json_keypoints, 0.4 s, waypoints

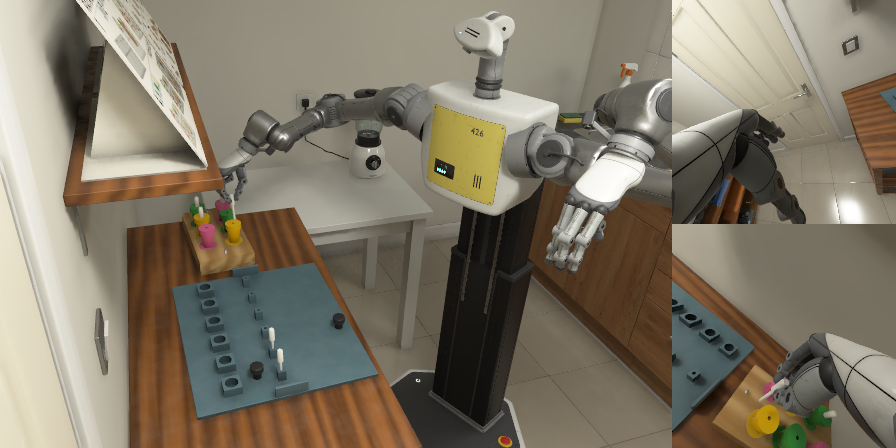R 459 -565 1088, 1 1 -100, 95 -32 0, 3, tips 17 41 133, 27 63 135, 6 57 134, -11 47 60. L 509 483 1426, 0 0 -100, -100 0 0, 104, tips 9 10 133, 25 -112 135, 7 -113 135, -11 -113 131. Base. Camera 1328 793 1901, -60 -63 -49, -73 68 2
{"right": {"points": [458.7, -566.1, 1207.5, 448.4, -561.3, 1087.5, 470.3, -568.6, 1087.6], "thumb": [17.0, 40.6, 133.0], "index": [26.5, 62.7, 135.1], "middle": [6.1, 56.8, 133.8], "ring": [-10.7, 47.1, 60.1]}, "left": {"points": [509.7, 483.0, 1546.3, 447.6, 482.8, 1426.4, 571.3, 482.7, 1426.2], "thumb": [8.8, 9.9, 133.1], "index": [24.9, -112.5, 134.8], "middle": [6.5, -112.6, 135.3], "ring": [-11.4, -113.3, 131.3]}, "base": [0.0, 0.0, 0.000]}

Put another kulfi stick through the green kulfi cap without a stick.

{"right": {"points": [420.2, -654.5, 1200.1, 411.5, -649.4, 1080.1, 429.0, -659.1, 1080.1], "thumb": [16.0, 55.1, 128.5], "index": [23.5, 50.2, 130.6], "middle": [6.1, 55.8, 133.7], "ring": [-10.7, 46.5, 60.2]}, "left": {"points": [509.7, 482.9, 1546.3, 447.6, 482.7, 1426.5, 571.3, 482.7, 1426.2]}, "base": [-0.1, 0.0, 0.000]}
